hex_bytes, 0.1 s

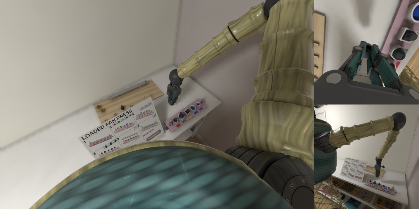R 108 746 569, -1 100 1, 58 1 -82, 14. Base. Head -20 54. Camera 854, 0 81 58, 100 0 0

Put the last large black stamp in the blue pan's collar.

8F58C97FE8078087E9EB6800800800800800
